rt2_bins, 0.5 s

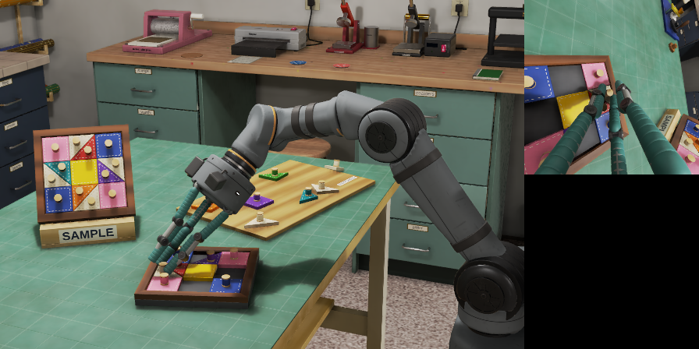R 637 254 45, 44 58 -69, 41 55 73, 22. Camera 7 1317 641, 36 -87 -34, -93 -38 -2

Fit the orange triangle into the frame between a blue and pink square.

0 129 119 146 128 128 128 211
